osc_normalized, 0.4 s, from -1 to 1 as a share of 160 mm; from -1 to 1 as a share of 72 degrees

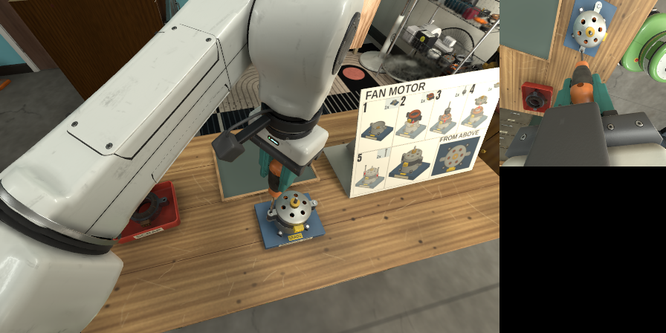R 694 96 261, -1 2 -100, -83 -55 0, 31. Base. Head -12 56. Camera 512 181 575, 55 -11 -83, -20 -98 0

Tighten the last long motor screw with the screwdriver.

[0.015, 0.004, 0.000, 0.001, 0.002, -0.350, 1.00, 0.000, 0.000, 0.000, 0.000, 0.000]
